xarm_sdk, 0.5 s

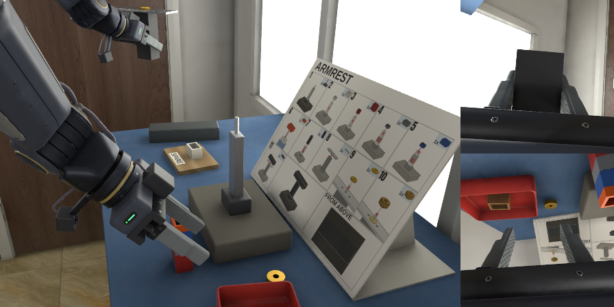R 468 -176 121, 70 -12 -71, 16 99 0, 58. L 516 550 244, 66 56 -50, -65 76 0, 49. Base. Camera 368 -645 467, 27 87 -42, 95 -30 0
right.set_servo_cartesian([468.1, -176.4, 120.9, -179.7, 45.1, 171.0])
right.set_gripper_position(450)
left.set_servo_cartesian([516.2, 549.8, 244.0, -179.9, 59.9, -139.7])
left.set_gripper_position(375)
base.move(0.0, 0.0, 0.0)

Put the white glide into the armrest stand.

right.set_servo_cartesian([468.3, -45.7, 122.2, -180.2, 45.1, 173.3])
left.set_servo_cartesian([516.6, 550.1, 244.0, -179.9, 59.9, -139.6])
left.set_gripper_position(299)
base.move(0.0, 0.1, 0.0)
